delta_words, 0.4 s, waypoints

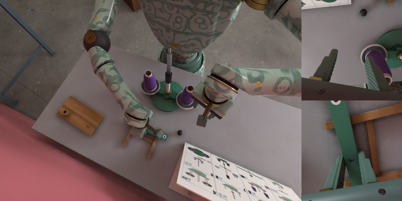R -81 724 155, 3 100 0, -41 1 -91, 25. L 140 561 179, -1 100 0, -73 0 68, 51. Base. Camera 748, -7 93 37, 100 8 0

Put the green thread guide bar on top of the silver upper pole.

R up 1 near 1 tipaway 0 close 24 L up 1 B500500500
